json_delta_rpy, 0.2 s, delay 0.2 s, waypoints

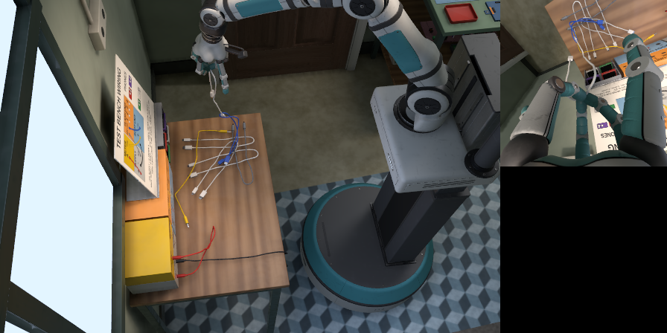R 655 -252 1184, 15 -6 -99, 96 23 13, 0, tips 0 -7 134, 89 -29 145, 5 4 134, -6 2 134, -100 -32 140. Base. Camera 628 781 2360, -5 -49 -87, -99 11 0

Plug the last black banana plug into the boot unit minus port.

{"arm": {"position": {"x": -0.6, "y": 1.7, "z": 7.8}, "thumb": {"thumb_x": 0.0, "thumb_y": 13.9, "thumb_z": -12.9}, "index": {"index_x": 0.9, "index_y": -0.4, "index_z": -0.5}, "middle": {"middle_x": -9.3, "middle_y": -10.9, "middle_z": -11.8}, "ring": {"ring_x": 11.3, "ring_y": -10.4, "ring_z": -11.2}, "little": {"little_x": -0.5, "little_y": -0.1, "little_z": -0.1}}, "base": {"forward": 0.1, "left": 0.0, "turn_left": 0.0}}
